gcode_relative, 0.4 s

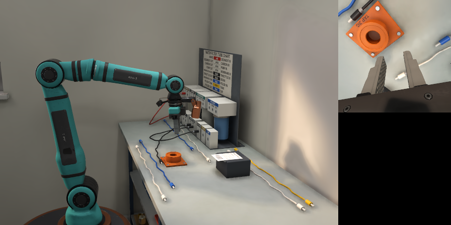R 511 -94 143, 7 -4 -100, 50 86 0, 29. Camera -33 -1621 623, 30 92 -24, 95 -31 0

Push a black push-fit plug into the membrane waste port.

G91 G1 X-14.2 Y6.2 Z-5.6 A-0.9 B-1.8 C-14.8 S29.3
